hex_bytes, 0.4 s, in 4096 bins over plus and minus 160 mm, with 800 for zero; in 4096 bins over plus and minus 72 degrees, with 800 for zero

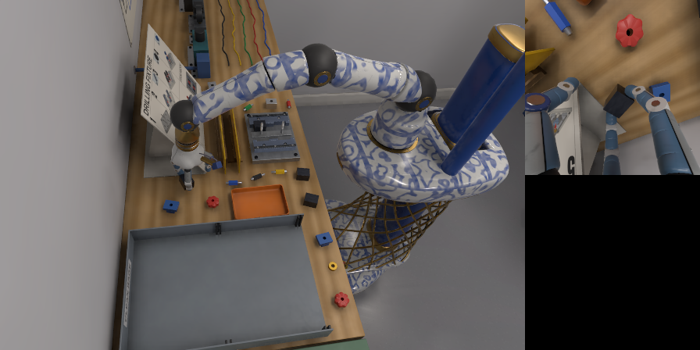R -152 857 638, -6 100 3, -82 -3 -57, 64, tips 0 -61 147, 27 14 153, -25 12 152. Base. Camera 910, 6 79 61, 100 -7 0

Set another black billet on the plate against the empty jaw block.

8CB72344A7F0812941A82800800800800800800800800800800800800
